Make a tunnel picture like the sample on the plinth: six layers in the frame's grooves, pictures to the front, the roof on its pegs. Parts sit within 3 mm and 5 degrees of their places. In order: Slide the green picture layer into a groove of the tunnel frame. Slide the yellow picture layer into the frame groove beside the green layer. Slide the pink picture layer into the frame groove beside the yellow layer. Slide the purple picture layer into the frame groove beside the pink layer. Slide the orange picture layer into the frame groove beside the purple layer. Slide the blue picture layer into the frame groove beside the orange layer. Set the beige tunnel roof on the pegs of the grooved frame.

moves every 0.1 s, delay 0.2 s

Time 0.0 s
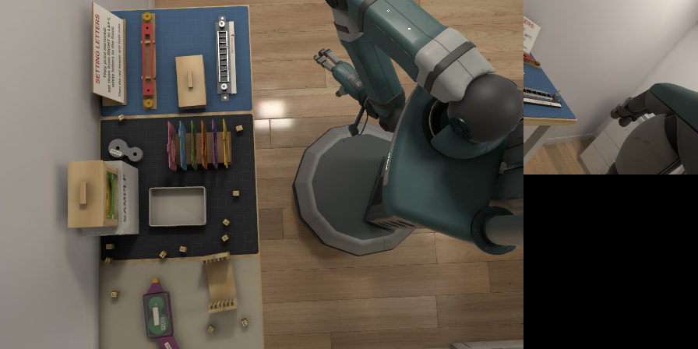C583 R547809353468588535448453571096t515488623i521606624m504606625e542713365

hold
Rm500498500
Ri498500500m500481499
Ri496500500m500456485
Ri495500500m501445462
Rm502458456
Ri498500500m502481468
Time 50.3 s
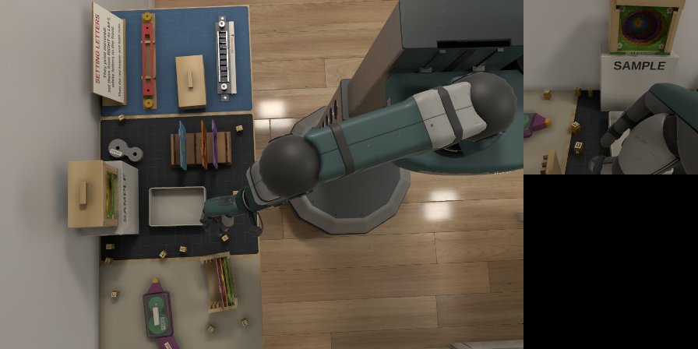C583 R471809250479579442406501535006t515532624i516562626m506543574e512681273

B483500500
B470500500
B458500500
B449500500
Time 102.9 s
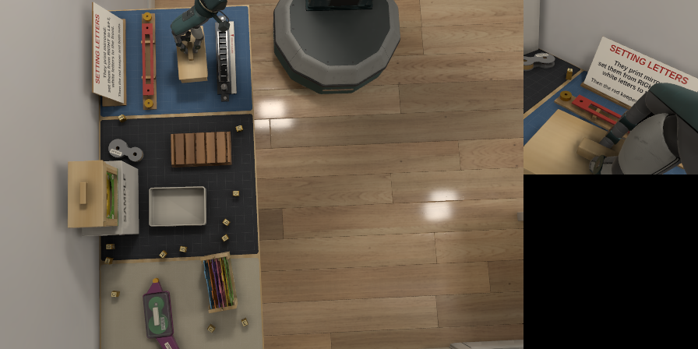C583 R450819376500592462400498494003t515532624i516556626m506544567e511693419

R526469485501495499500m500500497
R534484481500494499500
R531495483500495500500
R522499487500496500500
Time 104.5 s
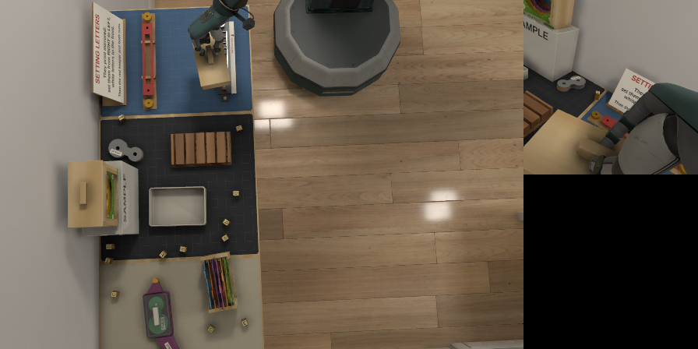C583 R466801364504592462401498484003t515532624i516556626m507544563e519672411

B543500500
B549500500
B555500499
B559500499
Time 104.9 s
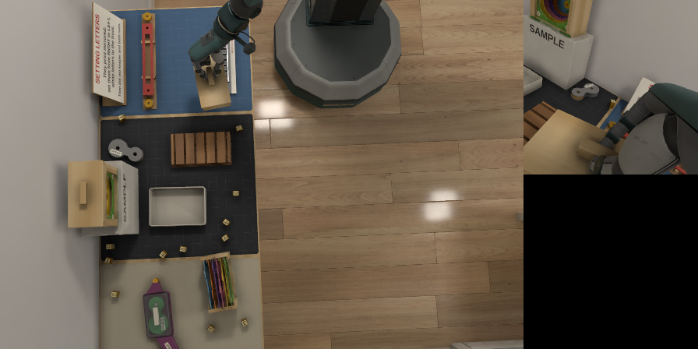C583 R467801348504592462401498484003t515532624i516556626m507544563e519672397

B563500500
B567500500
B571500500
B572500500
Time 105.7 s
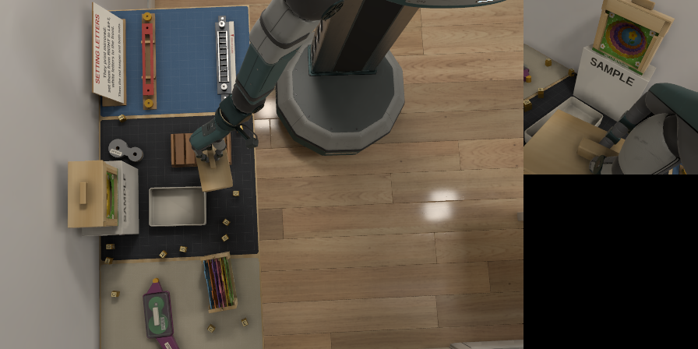C583 R469801292504593462401498484003t515532624i516556626m507544563e521672342

B571500500
B569500500
B566500500
B562500500
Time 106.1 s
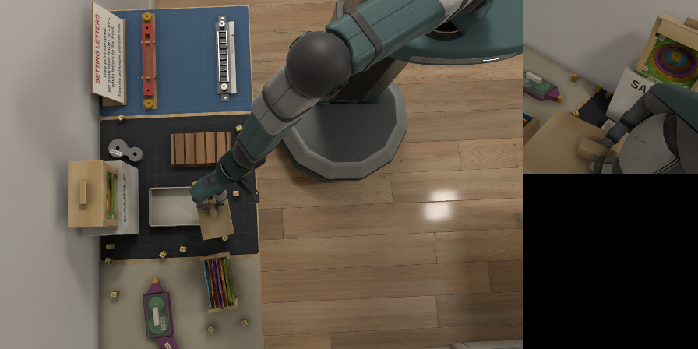C583 R470801261504593462401498484003t515532624i516556626m507544563e522672311

B557500499
Rt502513496i502488496m500501500 B552500499
B546500500
B539500500
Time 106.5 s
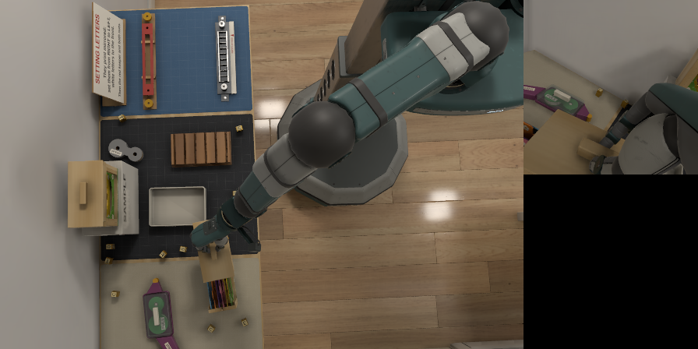C583 R470801236504593462401498484003t515532624i516556626m507544563e523672285

B533500500
B526500500
B518500500
B511500500
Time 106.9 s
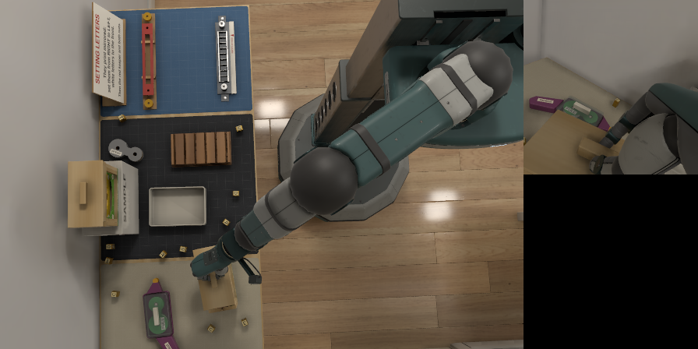C583 R471801220504593462401498484003t515533624i516556626m507545563e523672267

hold
hold
hold
hold
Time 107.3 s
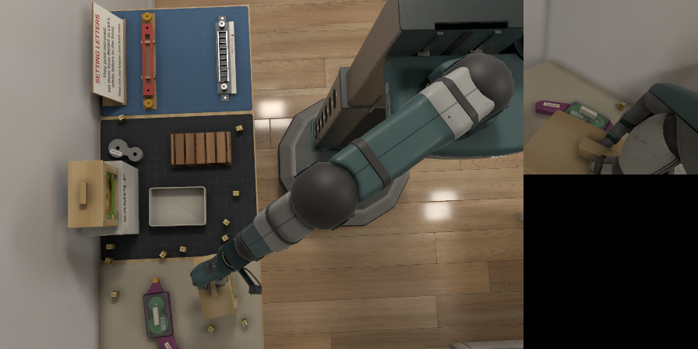C583 R471801216504593462401498484003t515533624i516556626m507545563e523672262

hold
R502506499499501499500
R503512500498502499500
R502517500498502499500
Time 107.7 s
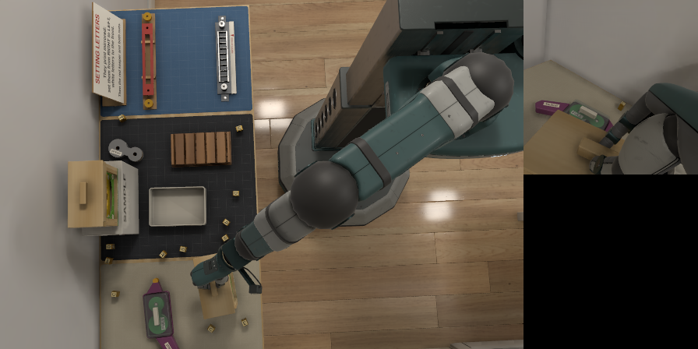C583 R471801216504592462401498485003t515533624i516556626m507545563e523672262

R501516500
R501511500
hold
hold
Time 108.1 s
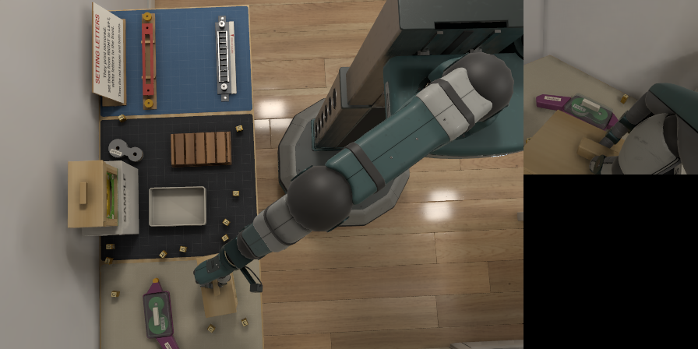C583 R472807216504592460401499487003t515533624i516556626m507545563e522678261

hold
R500502500
R500505501500500501500
R500506501
R500505500
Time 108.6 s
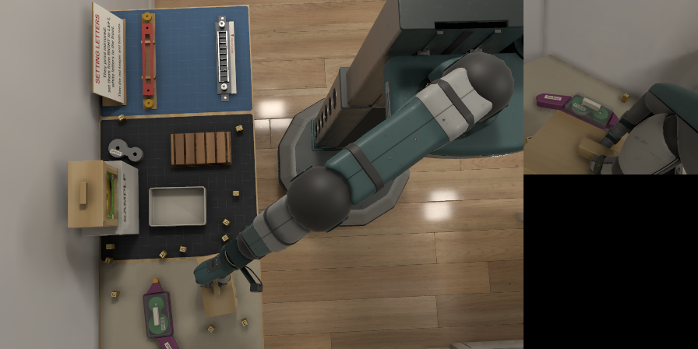C583 R472808216504592460401499487003t515533624i516556626m507545563e522679261

R500505500
R500506500
hold
hold
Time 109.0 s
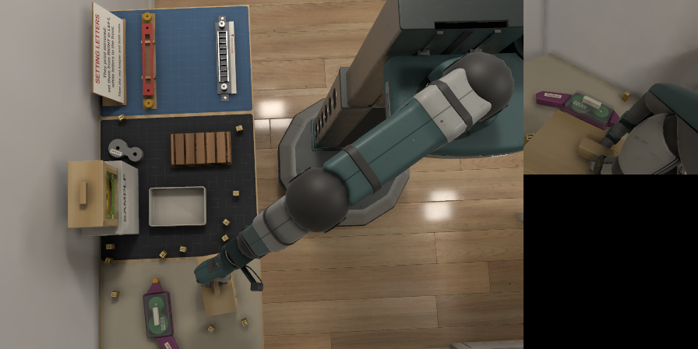C583 R472811216504592460401498487003t515533624i516556626m507545563e522681261

hold
hold
hold
Rt502510497i502491497
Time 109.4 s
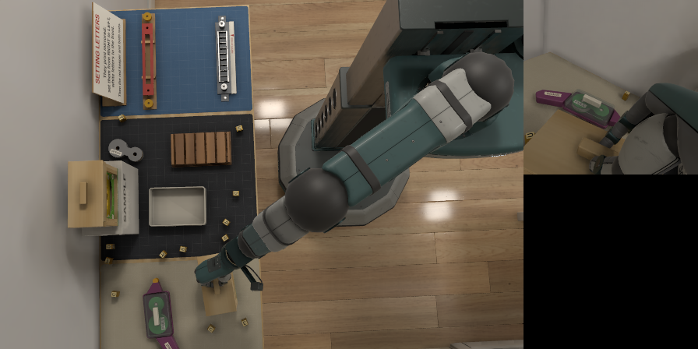C583 R472811216504592460401498487003t515532624i516556626m507545563e522682261

Rt501503499i501497499
Rt500499500i500501500
Rt500497500i499503500
Rt500495500i499505500
Rt500487500i499517499m500498503
Rt500485500i499514499m500499503
Rt499486500i499509500m500499507
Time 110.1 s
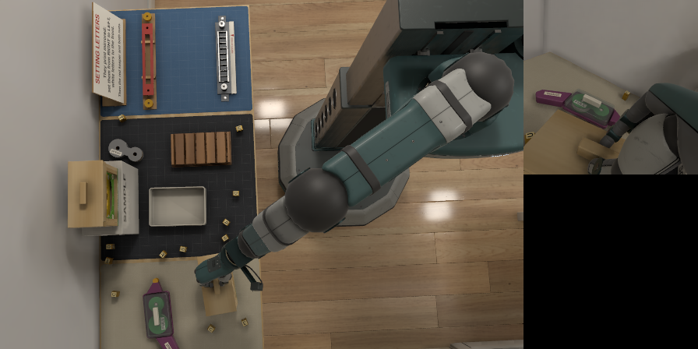C583 R472811216504592460401498487009t515528624i516560626m507545563e522682261

Rt499491500m500500506
Ri500499500m500500506
Rm500500502
Rt499499500m500500502
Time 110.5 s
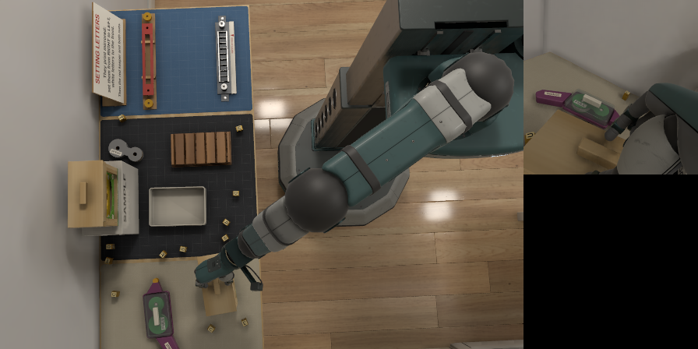C583 R472811216504592460401498487029t515514624i515572626m507544570e522682261

R500500500t499501500m500500502
hold
Rt499503500
Rt500503500
R500499500t500504500
R500493500t500504500
R500487500t500504500
R501479501t500505500
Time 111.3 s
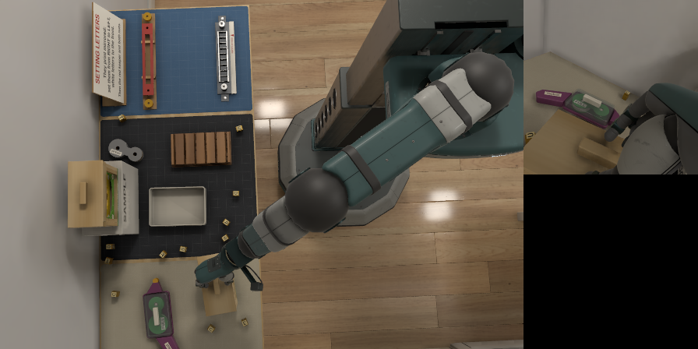C583 R472811216504592460401498487026t515516624i515571625m507544574e522682261

R504474503
R510470507
R518470512
R525473517
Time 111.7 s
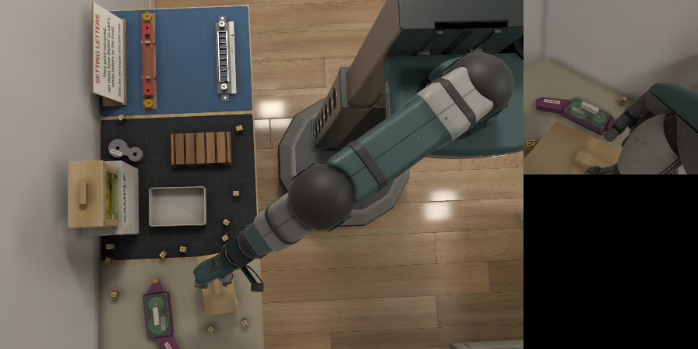C583 R472803216504592460401498487021t515521624i515571625m507544574e523674262

R528478518
R523485515
R516490510
R509495505
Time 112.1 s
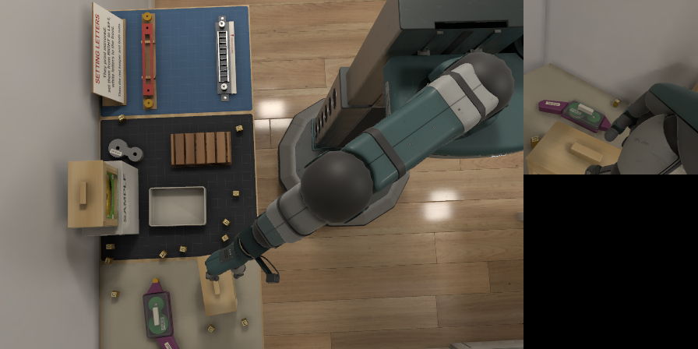C583 R482792223503592460401498487020t515522624i515571625m507544574e527661264

hold
hold
hold
hold
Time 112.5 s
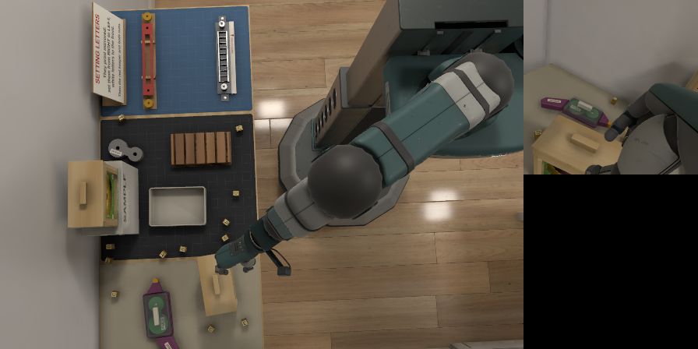C583 R486789226503592460401498487020t515522624i515571625m507544574e528657265

hold
hold
hold
hold
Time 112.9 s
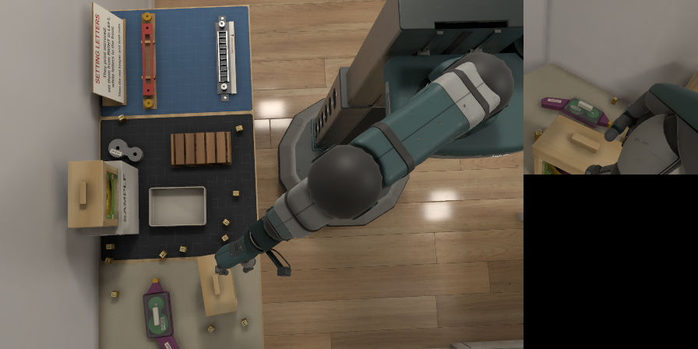C583 R486789226504592460401498487020t515522624i515571625m507544574e528657265

hold
hold
hold
hold
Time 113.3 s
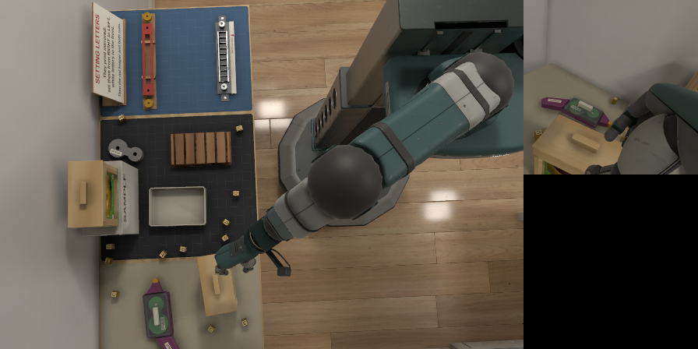C583 R486789226504592460401498487020t515522624i515571625m507544574e528657265

done
